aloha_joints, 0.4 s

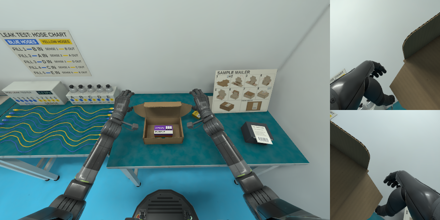R joints 15 20 -21 97 -23 -15 45, 598 -162 190, 80 17 -58, 56 12 82, 69, tips 15 5 124, 21 88 126, 4 88 125, -13 89 121, -27 89 109. L joints 10 19 -15 101 -19 -15 39, 586 194 193, 81 -12 -57, -56 8 -82, 68, tips 15 -5 125, 21 -88 126, 4 -89 126, -13 -89 122, -27 -91 109. Torso joints 335. Base. Head 0 47. Camera 78 0 676, 67 0 -74, 0 -100 0
[0.181, 0.336, -0.263, 1.755, -0.329, -0.265, 0.678, 0.71, 0.015, -0.005, 0.125, 0.021, -0.088, 0.126, 0.004, -0.089, 0.126, -0.013, -0.089, 0.122, -0.027, -0.091, 0.109, 0.257, 0.355, -0.369, 1.696, -0.395, -0.265, 0.793, 0.71, 0.015, 0.005, 0.124, 0.021, 0.088, 0.126, 0.004, 0.088, 0.125, -0.013, 0.089, 0.121, -0.027, 0.089, 0.109, 0.335, 0.000, 0.000, 0.000, -0.001, 0.820]

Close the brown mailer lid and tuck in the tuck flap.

[0.165, 0.355, -0.297, 1.802, -0.363, -0.314, 0.728, 0.71, 0.015, -0.005, 0.124, 0.021, -0.089, 0.126, 0.004, -0.089, 0.125, -0.013, -0.089, 0.122, -0.028, -0.091, 0.109, 0.225, 0.348, -0.375, 1.748, -0.404, -0.302, 0.783, 0.72, 0.015, 0.005, 0.124, 0.021, 0.088, 0.126, 0.004, 0.088, 0.125, -0.013, 0.088, 0.121, -0.027, 0.090, 0.109, 0.335, 0.000, 0.000, 0.000, -0.001, 0.820]
